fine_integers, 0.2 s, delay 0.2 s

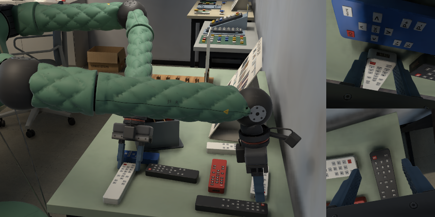R 1068 -485 78, 17 -1 -99, -8 -100 0, 68. L 717 -333 18, -5 -50 -87, 100 -9 0, 42. Base. Camera 937 -1290 617, -11 91 -39, 99 12 0
106814,-48508,7797,31242,-1262,2693,6816,71687,-33285,1767,20275,18436,-5419,4217,0,0,0

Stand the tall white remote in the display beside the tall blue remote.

106831,-48523,7797,31245,-1265,2692,6872,69430,-31418,8101,22209,17602,-2935,3237,1,-2,0
